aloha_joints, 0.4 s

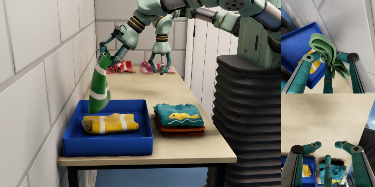R joints 111 43 -115 113 -106 89 69, 457 -213 160, 0 0 -100, -86 50 0, 42, tips 0 -29 146, 25 14 147, -25 14 146. L joints 121 26 -126 80 -107 58 42, 719 192 294, 63 0 -78, 78 0 63, 12, tips 0 18 147, 10 -4 147, -11 -6 148. Torso joints 329. Base. Camera 696 1186 506, -9 -94 -31, -100 10 1
[2.108, 0.448, -2.196, 1.397, -1.874, 1.014, 0.733, 0.08, 0.000, 0.018, 0.147, 0.010, -0.004, 0.147, -0.011, -0.006, 0.148, 1.941, 0.758, -2.003, 1.976, -1.850, 1.556, 1.206, 0.30, 0.000, -0.029, 0.146, 0.025, 0.014, 0.147, -0.025, 0.014, 0.146, 0.329, 0.000, 0.000, 0.000]

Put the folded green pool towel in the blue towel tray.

[2.111, 0.445, -2.197, 1.400, -1.877, 1.017, 0.739, 0.00, 0.000, 0.000, 0.138, -0.012, 0.006, 0.132, 0.013, 0.008, 0.132, 1.942, 0.765, -2.004, 1.979, -1.851, 1.555, 1.204, 0.30, 0.000, -0.030, 0.146, 0.025, 0.014, 0.147, -0.025, 0.014, 0.146, 0.329, 0.028, 0.052, 0.000]
